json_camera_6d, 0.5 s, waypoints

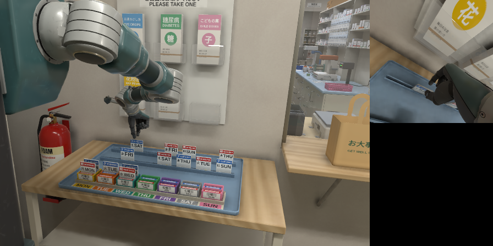R -220 52 1296, -4 95 30, 32 -27 91, 7, tips 15 31 124, 16 62 126, 6 43 74, -10 40 66, -21 39 59. Base. Camera 527, 3 -96 -28
{"arm": {"position": [-0.220, 0.052, 1.296], "rotation": [-0.948, -0.127, 0.293, 0.318, -0.270, 0.909], "gripper": 0.007, "thumb": [0.015, 0.031, 0.124], "index": [0.016, 0.062, 0.126], "middle": [0.006, 0.043, 0.074], "ring": [-0.010, 0.040, 0.066], "little": [-0.021, 0.039, 0.059]}, "base": [0.000, 0.000, 0.000]}

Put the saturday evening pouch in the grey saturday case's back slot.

{"arm": {"position": [-0.219, 0.054, 1.299], "rotation": [-0.948, -0.128, 0.293, 0.317, -0.270, 0.909], "gripper": 0.007, "thumb": [0.015, 0.031, 0.124], "index": [0.015, 0.062, 0.126], "middle": [0.006, 0.043, 0.074], "ring": [-0.010, 0.041, 0.066], "little": [-0.021, 0.040, 0.059]}, "base": [0.000, 0.000, 0.000]}
